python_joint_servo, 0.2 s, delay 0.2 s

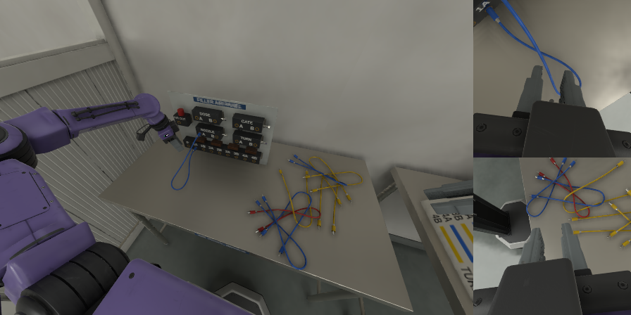R joints 141 82 60 101 101 113 80, 431 -318 383, 0 65 -76, 100 -1 -1, 25. L joints 150 62 16 89 -34 -73 -22, 533 446 221, 20 -19 -96, -71 -71 0, 26. Torso joints 823. Base. Head 20 46. Camera 126 28 690, 65 24 -72, 34 -94 0
right.servo_j([2.456, 1.429, 1.048, 1.768, 1.766, 1.969, 1.397])
right.gripper.move(0.025)
left.servo_j([2.622, 1.088, 0.276, 1.558, -0.587, -1.282, -0.379])
left.gripper.move(0.026)
torso.move(0.823)
base.move(0.000, 0.000, 0.000)
head.move(0.348, 0.801)

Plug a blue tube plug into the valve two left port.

right.servo_j([2.400, 1.302, 1.010, 1.684, 1.775, 2.050, 1.126])
left.servo_j([2.595, 1.113, 0.281, 1.459, -0.552, -1.331, -0.461])
head.move(0.346, 0.802)
